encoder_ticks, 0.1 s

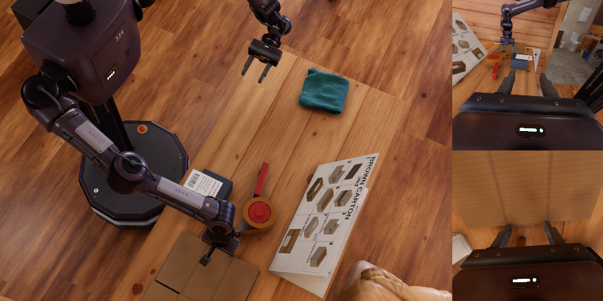R joints 77 12 -111 28 -66 14 18, 628 -234 31, 0 0 -100, -100 -6 0, 70. L joints 81 78 -121 85 1 76 -126, 437 298 205, 4 -98 -17, -100 -5 4, 52. Torso joints 777. Base. Camera 836 -560 1624, -21 36 -91, 86 51 0
2919,2186,783,2368,1293,2209,2256,70,2971,2935,667,3015,2057,2917,615,52,777,0,0,2048

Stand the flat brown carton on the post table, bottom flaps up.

2909,2169,772,2336,1300,2223,2248,70,2961,2924,668,2991,2076,2952,603,52,777,0,0,2048
